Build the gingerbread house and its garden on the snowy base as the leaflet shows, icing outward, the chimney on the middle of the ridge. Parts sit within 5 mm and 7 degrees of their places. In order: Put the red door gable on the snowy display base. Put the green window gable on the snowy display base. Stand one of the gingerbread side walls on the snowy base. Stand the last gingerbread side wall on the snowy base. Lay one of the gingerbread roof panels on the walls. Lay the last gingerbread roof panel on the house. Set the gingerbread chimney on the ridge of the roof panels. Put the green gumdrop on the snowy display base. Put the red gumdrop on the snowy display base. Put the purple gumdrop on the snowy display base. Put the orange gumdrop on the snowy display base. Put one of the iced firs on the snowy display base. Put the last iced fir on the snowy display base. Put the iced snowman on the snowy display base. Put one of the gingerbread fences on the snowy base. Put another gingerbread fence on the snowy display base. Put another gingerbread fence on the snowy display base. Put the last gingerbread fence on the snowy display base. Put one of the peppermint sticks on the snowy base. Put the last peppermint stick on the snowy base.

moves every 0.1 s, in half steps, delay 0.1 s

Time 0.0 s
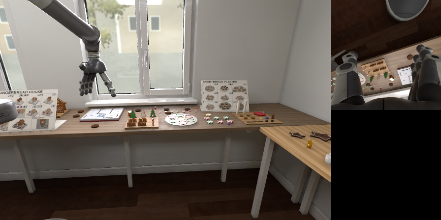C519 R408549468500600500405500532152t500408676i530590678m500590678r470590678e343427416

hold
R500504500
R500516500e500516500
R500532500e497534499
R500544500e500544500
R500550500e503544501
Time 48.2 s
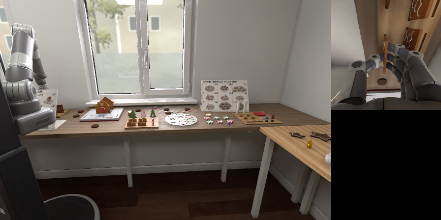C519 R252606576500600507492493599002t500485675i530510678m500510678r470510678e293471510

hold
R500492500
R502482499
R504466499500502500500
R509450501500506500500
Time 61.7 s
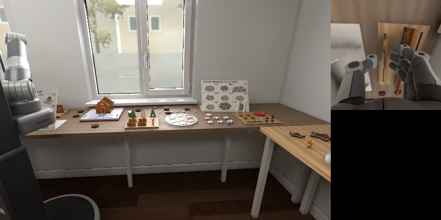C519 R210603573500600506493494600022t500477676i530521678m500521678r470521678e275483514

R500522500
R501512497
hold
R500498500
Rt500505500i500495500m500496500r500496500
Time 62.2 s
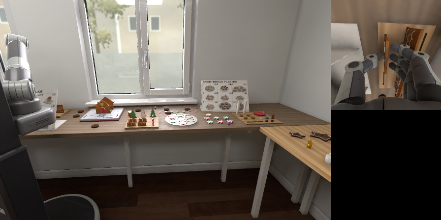C519 R210606573499600506493494600021t500477676i530521678m500521678r470521678e275484514

Rr500495500
Rt500506500i500494500m500495500r500495500
Rt500506500i500494500m500495500r500495500
Rt500506500i500494500m500495500r500495500
Rt500506500i500494500m500495500r500495500
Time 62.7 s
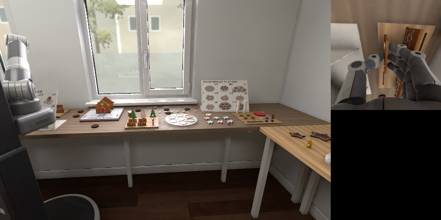C519 R210606573499600506493494600006t500484676i530513679m500514678r470514678e275484515

Rt500501500i500499500m500495500r500494500
Rm500498500r500499499
Rt500509496i500495497m500497498r500496498
Rt500517493i500491496m500494497r500494497
Rt500521490i500489496m500491496r500490496
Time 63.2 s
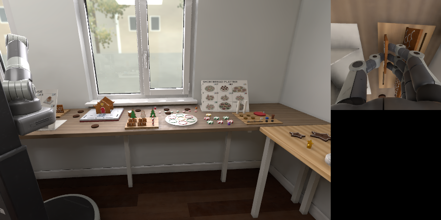C519 R210606573499600506493494600002t500486676i530511678m500512678r470512678e275484515

Ri500489496
hold
hold
R500490500
R502480499
R506462500500496500500
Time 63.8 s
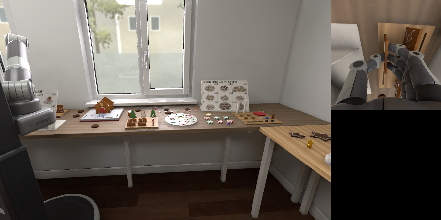C519 R210604573499600506493494600001t500487676i530511678m500511678r470512678e275483514

R515448502499492498500
R533438506499486496500
R555438508498478494500
R574442510498472492500
R588450513498468492500
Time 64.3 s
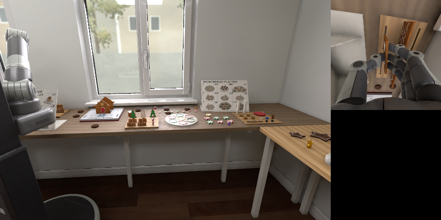C519 R217591574501600506481494598001t500487676i530511678m500511678r470512678e281476511

R595456515498468492500
R599462515498470492500
R599466515498472492500
R601468517496474493500
R601472517496476493500e551482488
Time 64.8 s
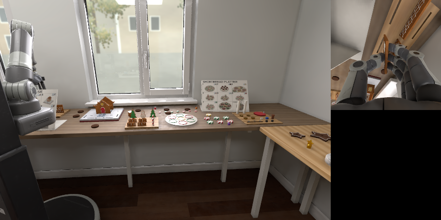C519 R243579578506600506453497588001t500487676i530511678m500511678r470512678e296467505

R601474517496476493500
R601476515496476493500
R601476517496476495500
R603478516496478495500
R603480516496478495500
